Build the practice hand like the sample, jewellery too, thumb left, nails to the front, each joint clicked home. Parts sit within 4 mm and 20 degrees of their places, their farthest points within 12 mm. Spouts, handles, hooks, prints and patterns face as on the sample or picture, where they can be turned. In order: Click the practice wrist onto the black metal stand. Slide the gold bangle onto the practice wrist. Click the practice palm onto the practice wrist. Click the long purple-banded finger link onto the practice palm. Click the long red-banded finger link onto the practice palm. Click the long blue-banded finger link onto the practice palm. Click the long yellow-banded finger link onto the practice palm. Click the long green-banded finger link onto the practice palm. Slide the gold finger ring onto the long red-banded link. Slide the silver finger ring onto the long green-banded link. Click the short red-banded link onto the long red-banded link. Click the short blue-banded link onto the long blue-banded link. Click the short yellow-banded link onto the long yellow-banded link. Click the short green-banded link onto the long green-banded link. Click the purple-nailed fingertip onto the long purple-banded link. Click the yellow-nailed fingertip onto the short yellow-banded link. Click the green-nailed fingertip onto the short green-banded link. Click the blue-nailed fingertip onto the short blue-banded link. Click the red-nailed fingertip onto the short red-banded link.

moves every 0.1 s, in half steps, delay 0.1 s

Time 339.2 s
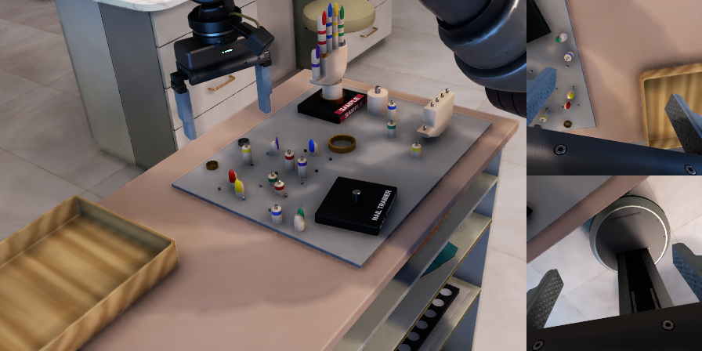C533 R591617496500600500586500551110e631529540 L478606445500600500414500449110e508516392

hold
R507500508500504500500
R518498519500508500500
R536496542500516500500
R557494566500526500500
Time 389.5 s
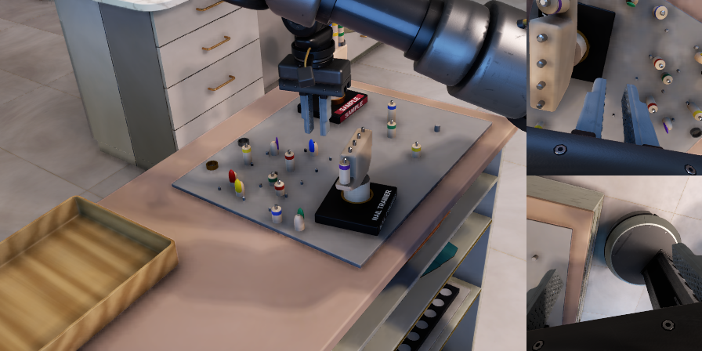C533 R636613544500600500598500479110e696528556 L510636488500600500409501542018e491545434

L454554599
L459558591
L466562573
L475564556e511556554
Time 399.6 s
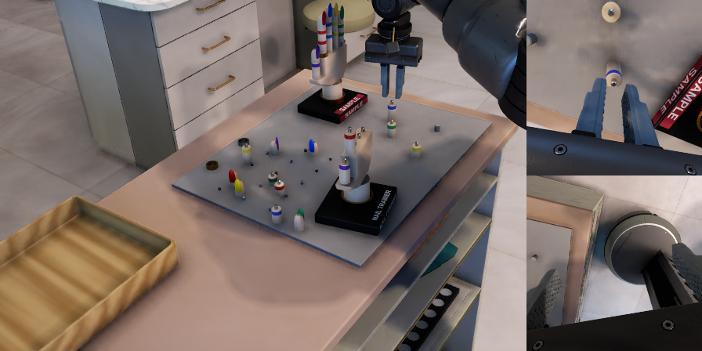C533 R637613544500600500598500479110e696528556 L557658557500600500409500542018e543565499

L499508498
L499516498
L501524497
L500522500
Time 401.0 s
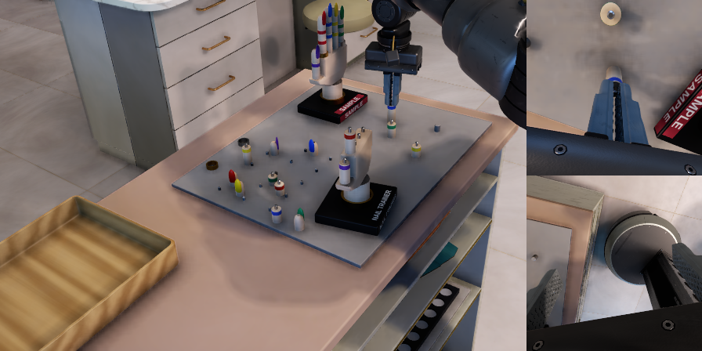C533 R637613544500600500598500479110e696528556 L556662556500600500409500542005e543568500

L500464496
L496434489500498500500
L490412476500496500500e475430473
L482404453500494500500e457418458
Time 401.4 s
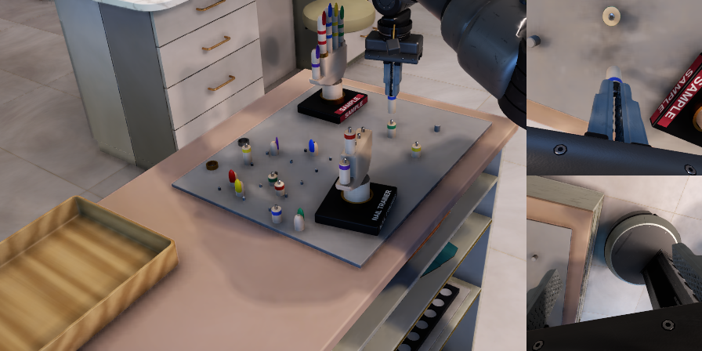C533 R637613544500600500598500479110e696528556 L556653555500600500409500541005e542563499

L474406432500494500500
L468418414499494498500
L466430406497494499500
L461444398497494499500
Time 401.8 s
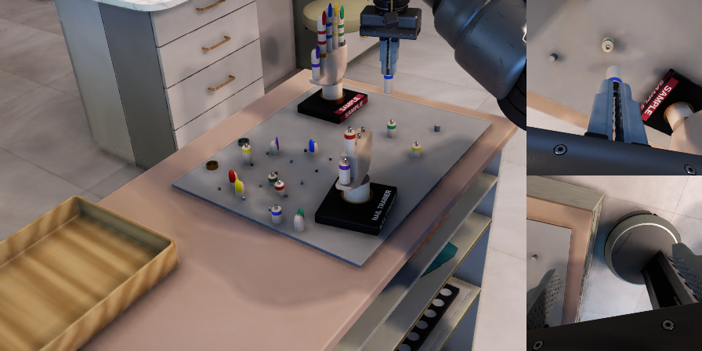C533 R637613544500600500598500479110e696528556 L551636542500600501407499538005e530548488

L461454393497494499500
L459462390499494498500e427462411
L458464388497494499500
L459466387497494499500
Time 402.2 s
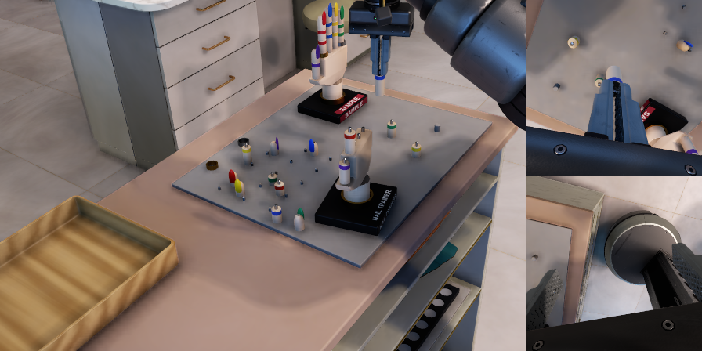C533 R637613544500600500598500479110e696528556 L543627521500600501406500534005e515539472

L460468389498494501500
L460468389500494500500
L458468388497494499500e459472387
L460470392497494499500e473466386
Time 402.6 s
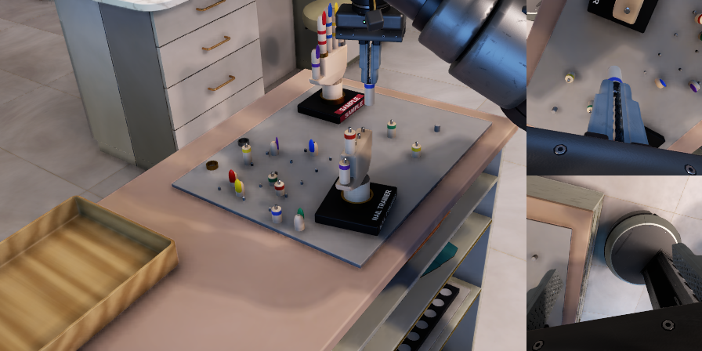C533 R637613544500600500598500479110e696528557 L535620499500600501405499530005e503535452

L464472398497494499500e477474390
L470478413
L475490429498496501500
L481504451
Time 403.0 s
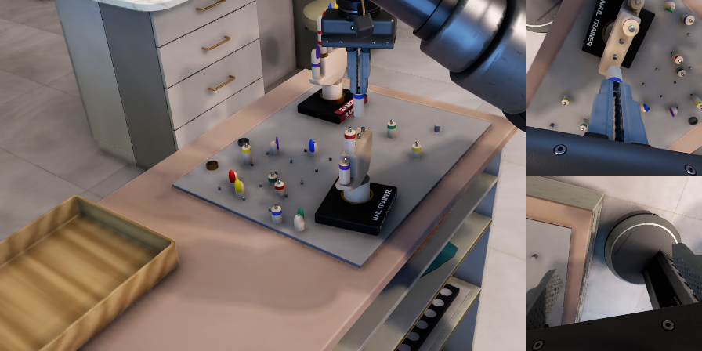C533 R637613544500600500598500479110e696528556 L528615481500600501404500527005e498530431

L487512470
L495510487
hold
hold
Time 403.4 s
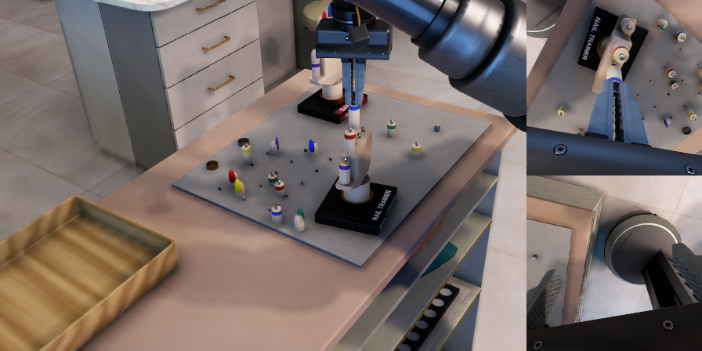C533 R637613544500600500598500479110e696528556 L526617475499600500404499526005e495532424

hold
hold
L500518500
L501534502
L501536502
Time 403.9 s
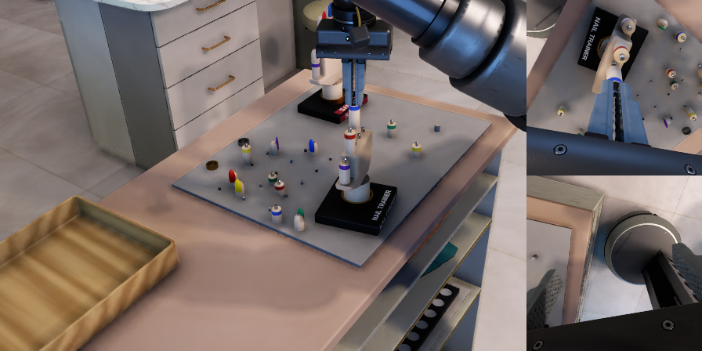C533 R637613544500600500598500479110e696528556 L526618475499600500404499526005e495533424

L501526502
L502518499
L502514499
L502512499
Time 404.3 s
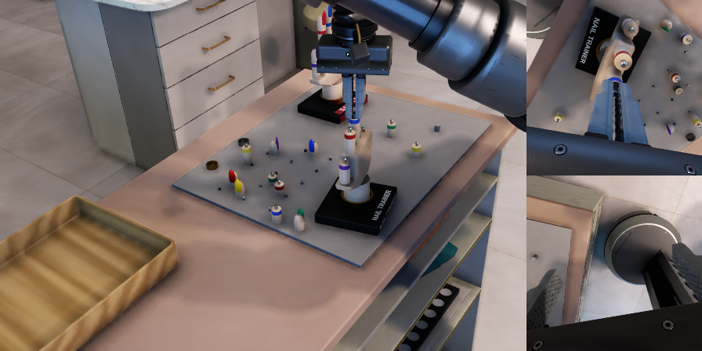C533 R637613544500600500598500479110e696528556 L526624475499600500404499526005e494536427

L500512500
hold
L500504500
hold
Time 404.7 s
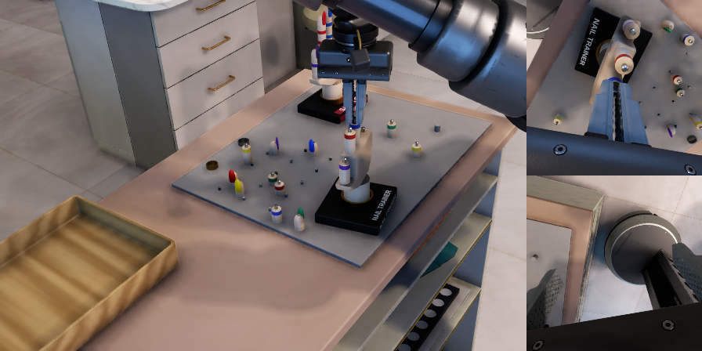C533 R637613544500600500598500479110e696528556 L526625475499600500404499526005e493537428

hold
L498512501
L497520502
L497526502
L496532500501500497500
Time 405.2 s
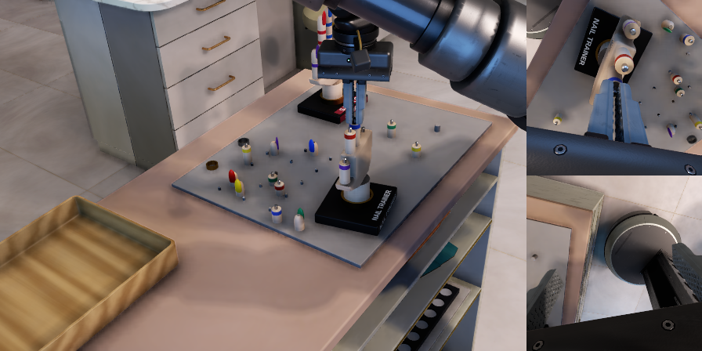C533 R637613544500600500598500479110e696528556 L526626475499600500404499526005e493537428

L496532500
hold
hold
L498518501e500500504
L500506500e504494502
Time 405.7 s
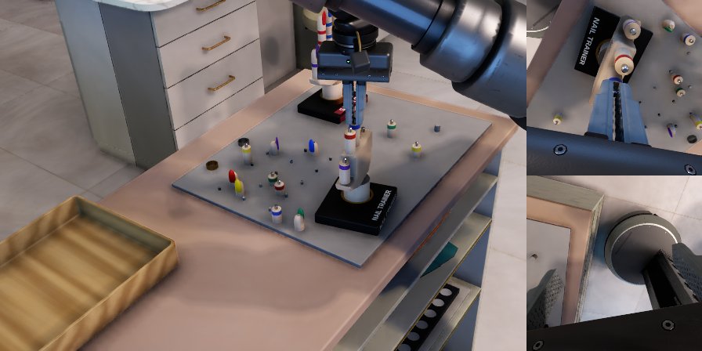C533 R637613544500600500598500479110e696528556 L526626475499600501403499526005e492538427

L502500499
L502498499
hold
hold
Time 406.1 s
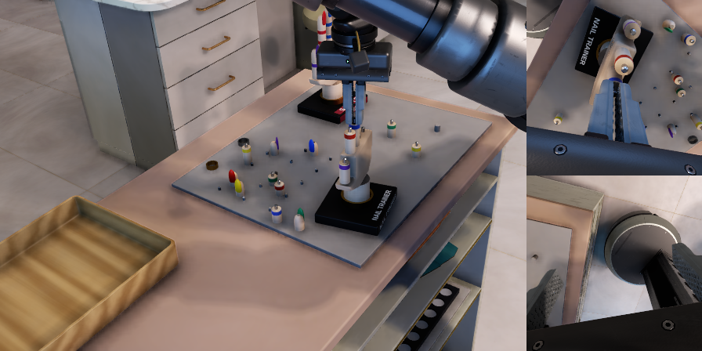C533 R636613544500600500598500479110e696528556 L526626475500600500404500526005e493537427

hold
hold
L503498501500500500510
hold
hold
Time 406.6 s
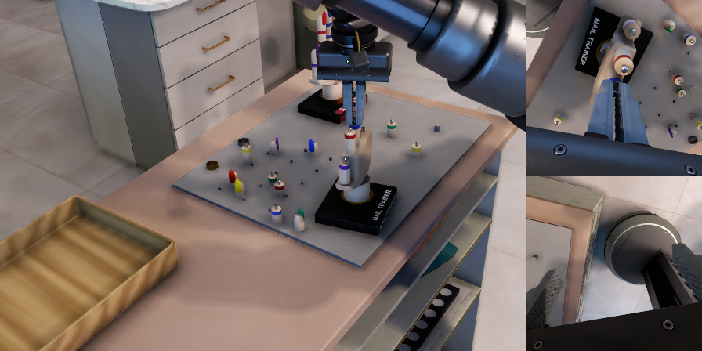C533 R636613544500600500598500479110e696528556 L526626475500600500403500526005e493537427

hold
L499492498
L497476499
L485472514
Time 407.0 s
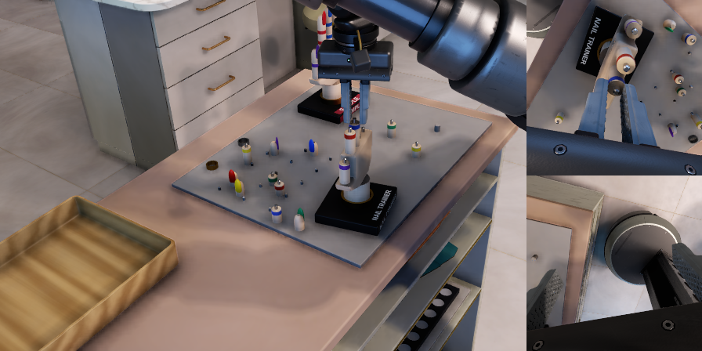C533 R637613544500600500598500479110e696528556 L527625475500600500404500526015e493537427

L463482536
L443508557498500501503
L426532571e497522543
L417548579e498530552
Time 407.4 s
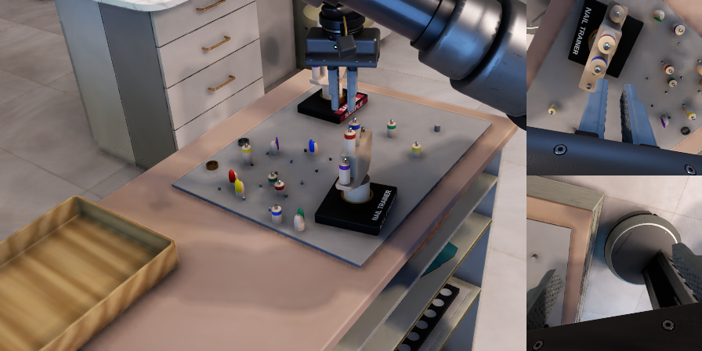C533 R637613544500600500598500479110e696528556 L521622481500600500403500526015e493536428

L415552580e498534557
L418552578e500536560
L418554578e505536564
L418554578e511540570
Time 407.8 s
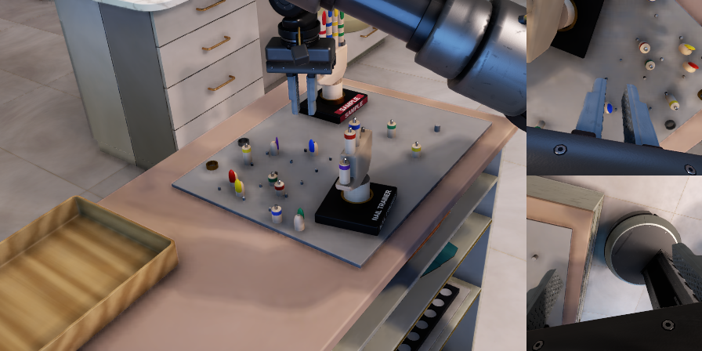C533 R637613544500600500598500479110e696528556 L505631497501600499404501526018e493543440

L416554582e512552576
L418554578e514560575
L423556575
L435558563
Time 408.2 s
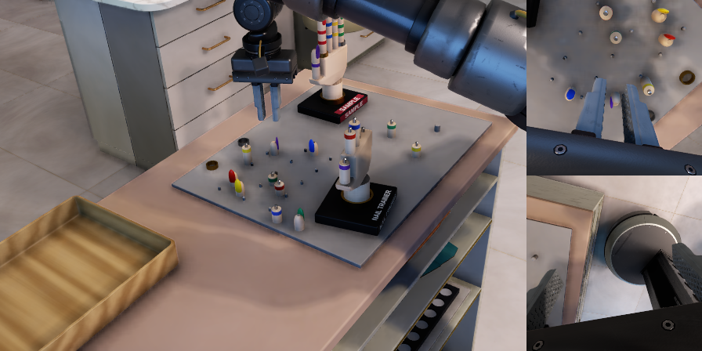C533 R637613544500600500598500479110e696528556 L488642512500600499403501526018e496552454

L449562551e523572567
L465560535
L481552518
L491536508
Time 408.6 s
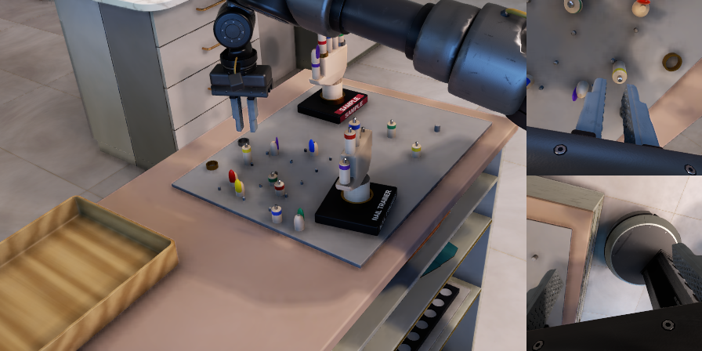C533 R637613544500600500598500479110e696528556 L478654522500600499403501526018e501565468

hold
L501504502
hold
hold
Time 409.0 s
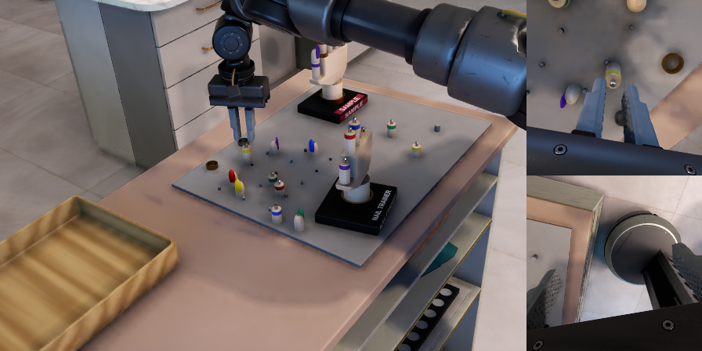C533 R637613544500600500598500479110e696528556 L476658523500600500404500526018e501569469

L500508500
L502518499
L502524499
L500520500e495522499
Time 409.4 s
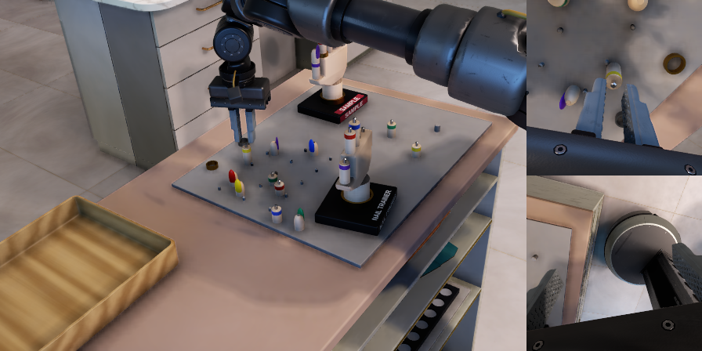C533 R637613544500600500598500479110e696528556 L477660523500600500404500526018e501570469

L500512500
hold
hold
L500500500500500500482
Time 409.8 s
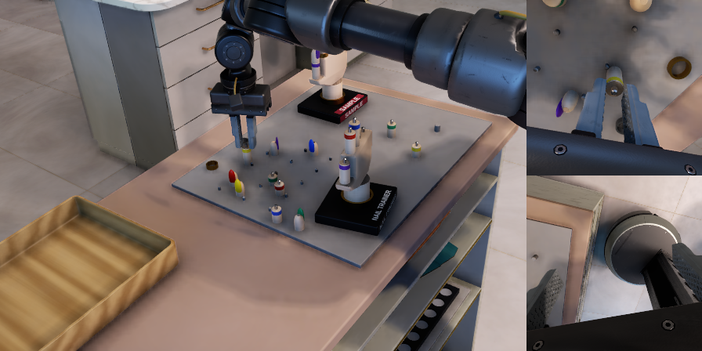C533 R637613544500600500598500479110e696528557 L477663523500600500404500526018e501573470

hold
L500500500
hold
hold
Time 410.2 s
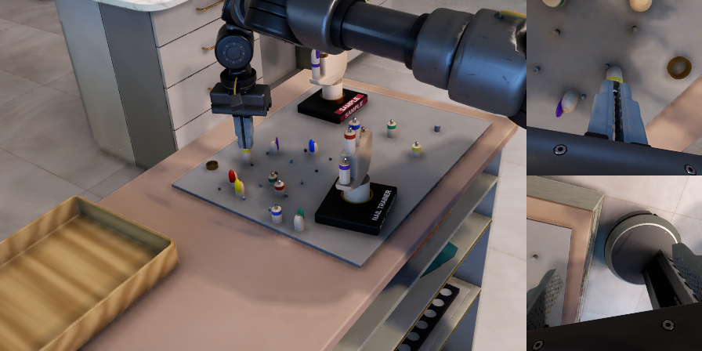C533 R637613544500600500598500479110e696528557 L477663523500600500404500526004e501573470

hold
L500486500
L501468497
L508438493
L517416485
L533404474
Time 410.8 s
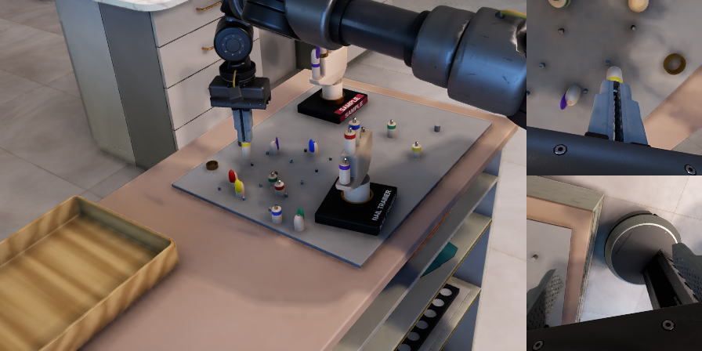C533 R637613544500600500598500479110e696528557 L477657523500600500404500526004e500569468

L547406461e483424443
L560414451e485422435
L567424444e489424434
L576436437e490432432
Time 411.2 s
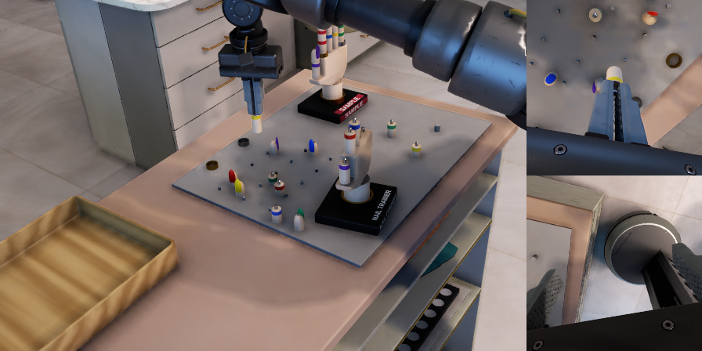C533 R637613544500600500598500479110e696528556 L485639517499600501404499526004e497555457

L579446433e491446433
L582454431e496450438
L584458430e502450443
L586458429e504454447
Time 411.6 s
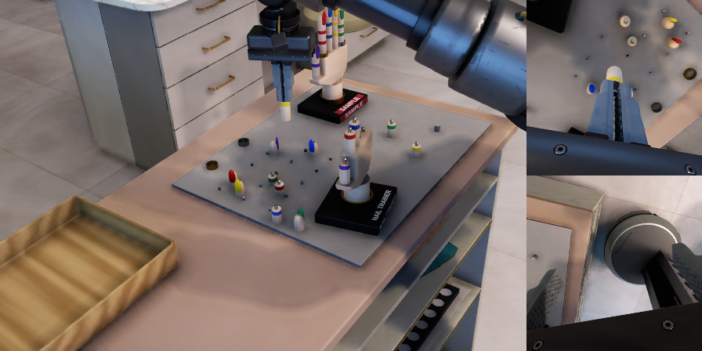C533 R637613544500600500598500479110e696528556 L500627504499600501404499526004e495543444

L587460431e502466452
L583462433e503472457
L576468437e504474463
L565478445e504480472
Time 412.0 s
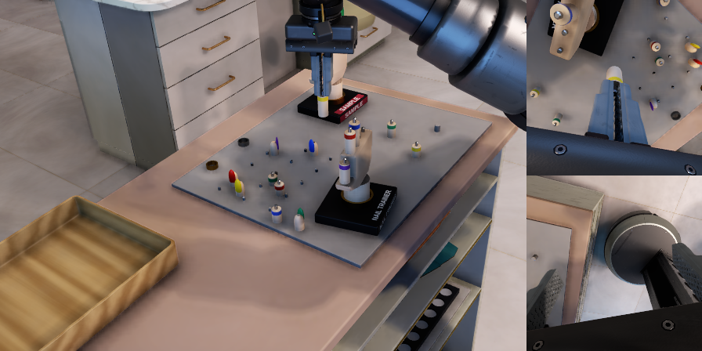C533 R637613544500600500598500479110e696528556 L517619490499600501404499526004e496535434

L554488457e505486481
L537500472
L523510484
L512510493
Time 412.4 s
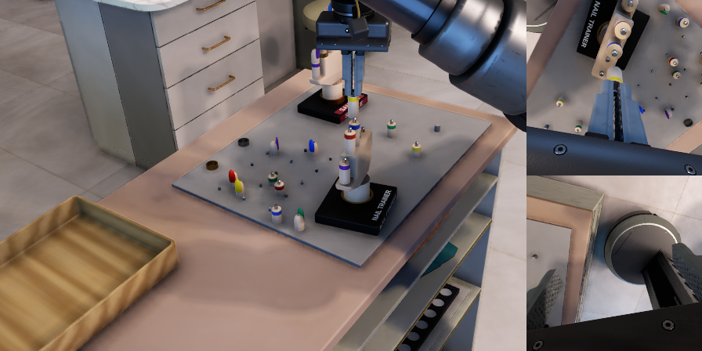C533 R637613544500600500598500479110e696528556 L527616481499600500404499526004e496532430

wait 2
L500500500
hold
L500510500
L501526502
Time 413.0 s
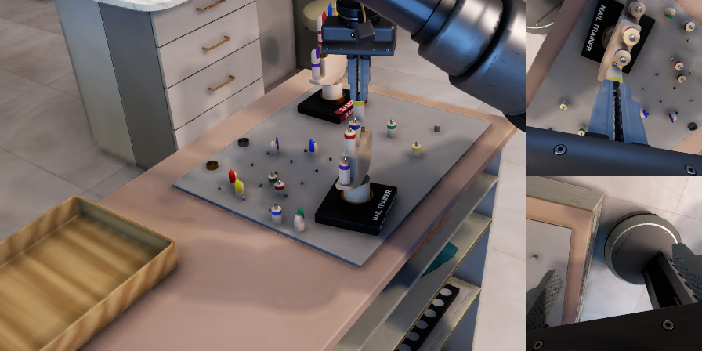C533 R637613544500600500598500479110e696528556 L529618480500600500404500526004e496533430

L501534502
L501528502
L500520500
L500516500
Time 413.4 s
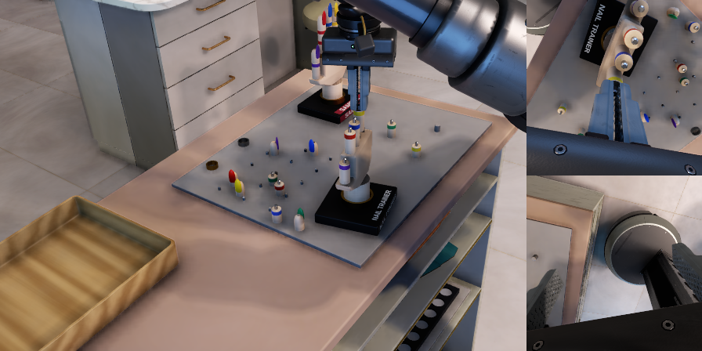C533 R637613544500600500598500479110e696528556 L529623481500600500403500526004e495536433

L499514498
L499514498
L500510500
hold
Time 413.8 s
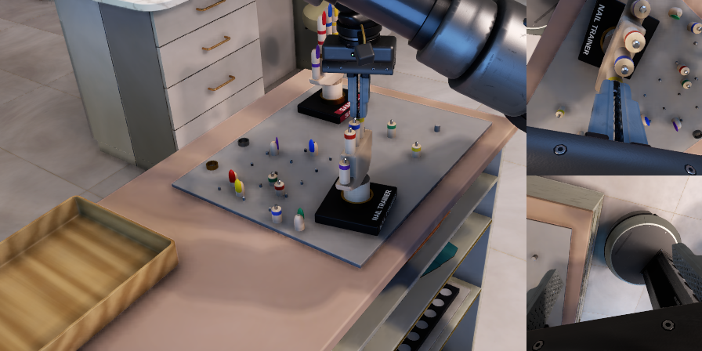C533 R637613544500600500598500479110e696528556 L529626481500600500404500526004e494538434

L500504500
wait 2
L498512501
L497520502
L497526502
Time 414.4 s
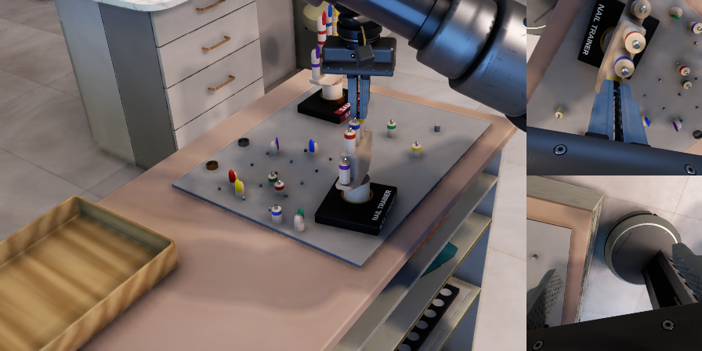C533 R637613544500600500598500479110e696528556 L529626481500600500403500526004e494538434

L494532501
L494532501
hold
hold
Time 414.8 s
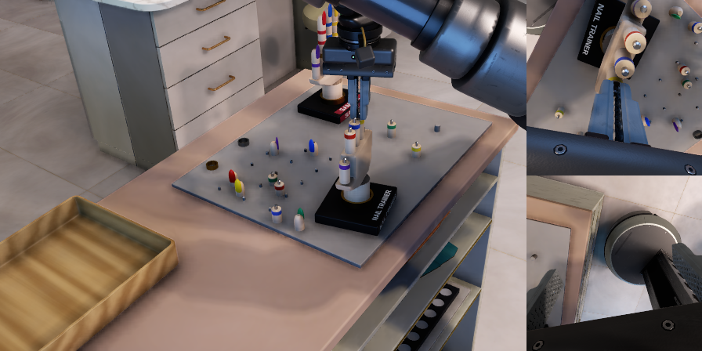C533 R637613544500600500598500479110e696528556 L529627481499600500404499526004e494539434

L496518500
L499506498
L500500500
L502498499
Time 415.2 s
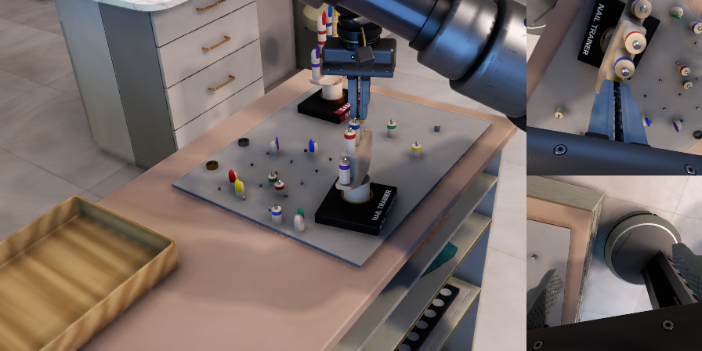C533 R637613544500600500598500479110e696528556 L529627481500600500403500526004e494539434

hold
hold
hold
L500498500500500500510
Le504490500
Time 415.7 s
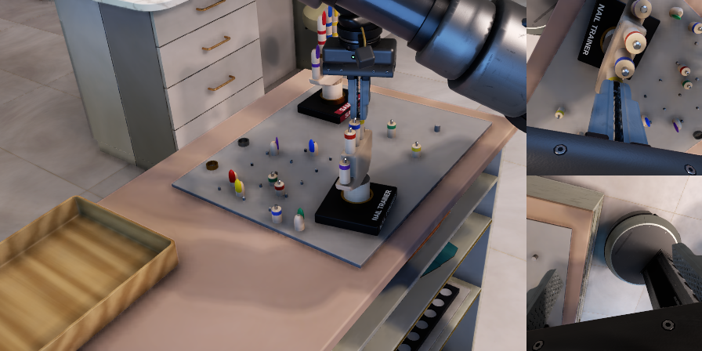C533 R637613544500600500598500479110e696528556 L529627481500600500403500526004e494538434

hold
hold
L500498500
L500486500
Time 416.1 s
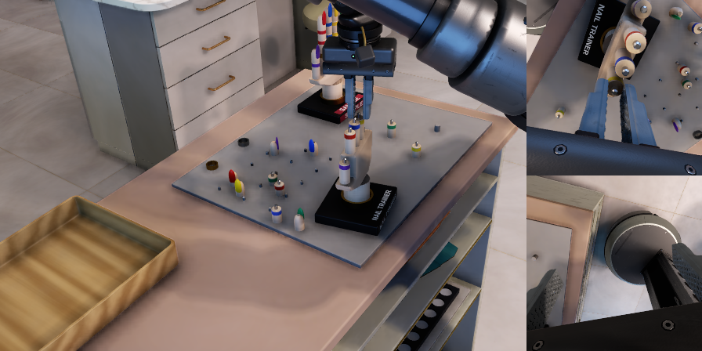C533 R637613544500600500598500479110e696528556 L529626481500600500403500526014e494537434

L503474505
L513476527
L525492555500500500503
L534518582
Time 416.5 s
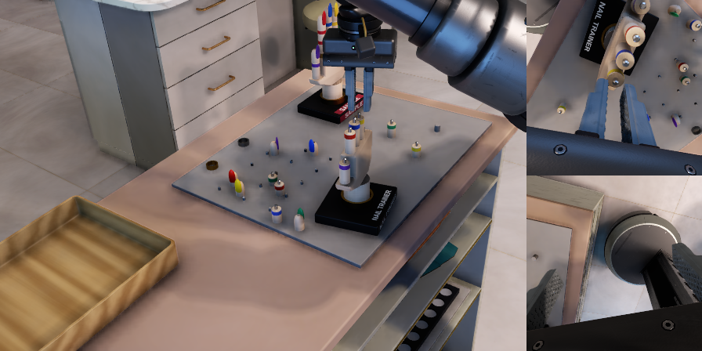C533 R636613544500600500598500479110e696528556 L530623482500600500403500526014e496535434

L538542596
L540554600
L540556600e544532606
L542556599e550534601
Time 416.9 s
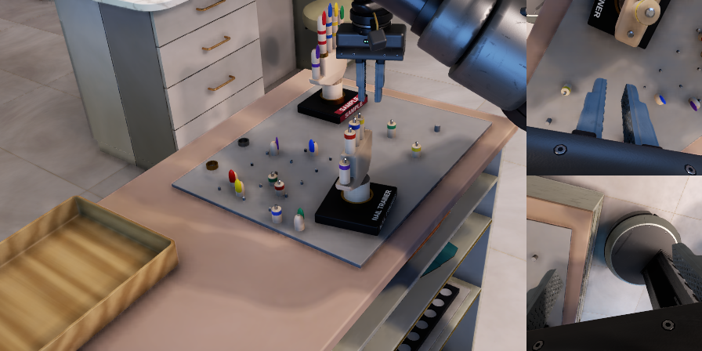C533 R637613544500600500598500479110e696528556 L537629500500600500403500526017e502538454

L543556600e555538598
L542556599e555544590
L540556600e559546586
L538558593e564548581
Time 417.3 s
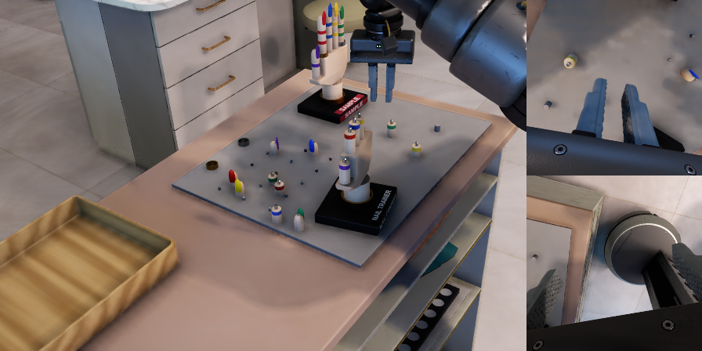C533 R637613544500600500598500479110e696528556 L545640519500600500403500526017e513545473

L536558585
L529562569
L521564552
L512556532
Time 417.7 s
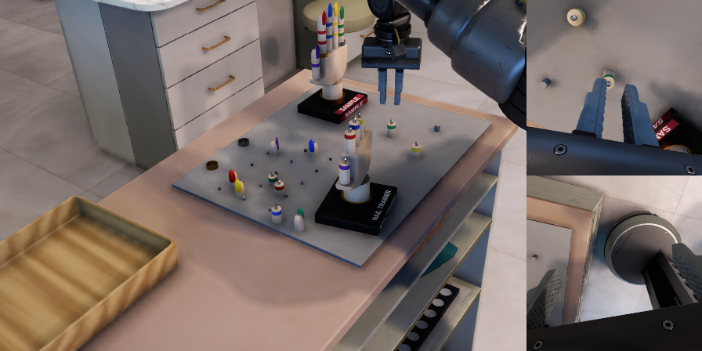C533 R637613544500600500598500479110e696528556 L552651536500600499403500526017e525555488

L505544516
L498524504
hold
hold
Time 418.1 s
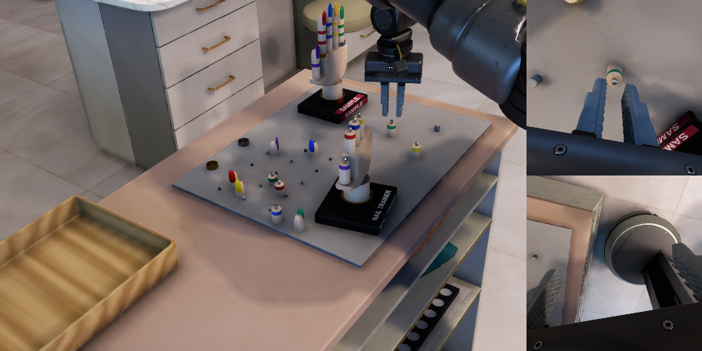C533 R637613544500600500598500479110e696528556 L554661540500600500403500526017e528563492

hold
hold
L500508500
L501516497
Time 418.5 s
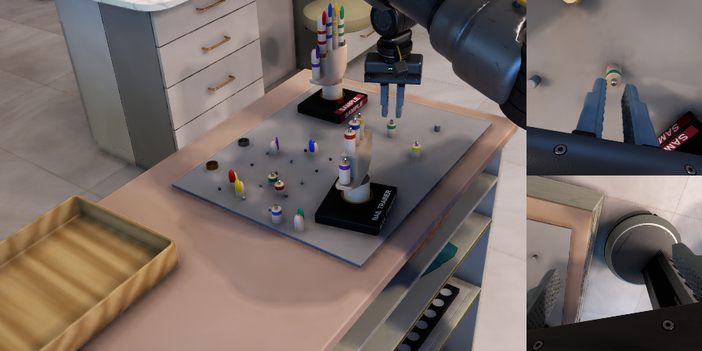C533 R637613544500600500598500479110e696528556 L554661540500600500403500526017e528563492

L501522497
L501520497
L500514500
L500506500
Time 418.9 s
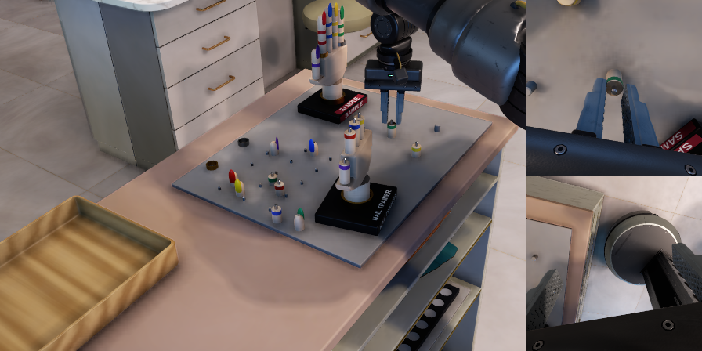C533 R637613544500600500598500479110e696528556 L554664540500600500403500526017e528565492

hold
L500500500500500500483
hold
hold
hold
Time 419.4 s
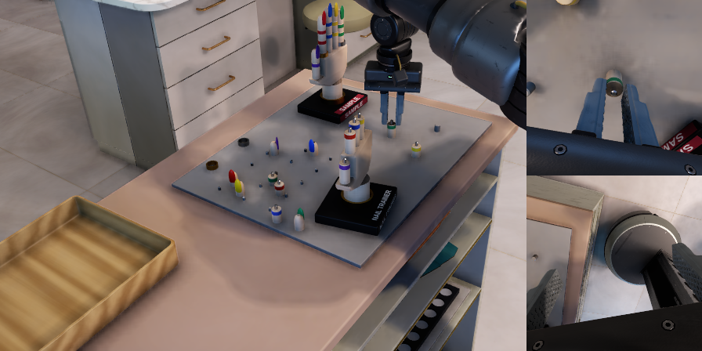C533 R637613544500600500598500479110e696528556 L554665540500600500403500526011e528566492

hold
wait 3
L499486498
L498468497
L497436490e493450483
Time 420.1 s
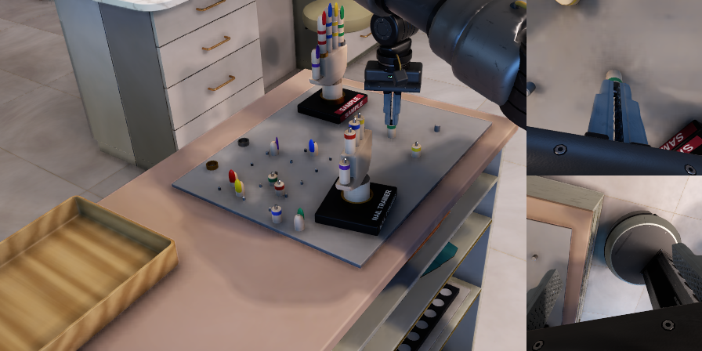C533 R637613544500600500598500479110e696528556 L554664540500600500403500526004e528565492

L492416479e486432471
L483402459e473424458
L477406441e458430444
L470414425e448434431
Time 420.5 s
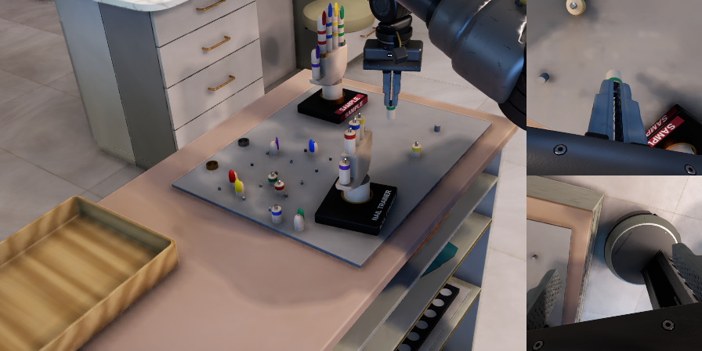C533 R637613544500600500598500479110e696528556 L552650536500600501403499526004e524554487

L464428415e446442423
L460438408
L460446403
L459452399
